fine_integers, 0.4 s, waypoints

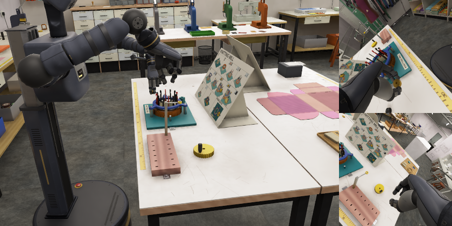R 546 -374 318, 0 0 -100, 91 42 0, 4, tips 15 33 125, 16 61 125, 6 43 74, -10 40 66, -21 39 59. L 423 201 69, 0 1 -100, -19 98 1, 18, tips 15 -31 124, 23 -63 125, 6 -64 125, -10 -43 56, -22 -42 51. Base. Camera 597 -1322 629, -5 91 -41, 100 4 -3
54574,-37418,31847,16868,26476,-43,411,1503,3291,12473,1567,6076,12546,643,4327,7404,-1011,4018,6583,-2123,3949,5929,42306,20150,6905,2932,-31261,-112,1822,1462,-3055,12387,2341,-6336,12532,564,-6417,12478,-1002,-4320,5576,-2180,-4153,5115,0,0,0

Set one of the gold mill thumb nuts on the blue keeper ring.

54581,-37424,31843,16866,26474,-41,432,1504,3234,12477,1503,6116,12551,637,4317,7402,-1023,4084,6503,-2154,3964,5867,44047,18664,8295,11331,-29342,-26,325,1523,-4041,12103,2264,-5822,12395,601,-5970,12306,-1015,-4352,5552,-2126,-4108,5150,0,1,4
